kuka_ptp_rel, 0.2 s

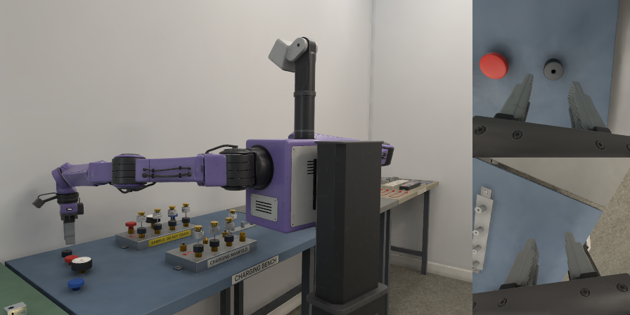R joints 135 88 58 128 57 123 45, 378 -344 181, 0 0 -100, -73 -68 0, 38. L joints 88 51 82 41 -52 -100 -78, 596 540 60, 0 -2 -100, 99 -15 0, 50. Torso joints 751. Base. Camera -654 812 405, 79 -62 -6, -62 -79 0

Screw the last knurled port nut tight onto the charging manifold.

R: PTP_REL {A1 0.00, A2 -0.08, A3 0.01, A4 -0.02, A5 0.05, A6 -0.02, A7 0.05}
L: PTP_REL {A1 -0.93, A2 -1.55, A3 0.16, A4 -2.78, A5 -0.20, A6 0.52, A7 -1.48}
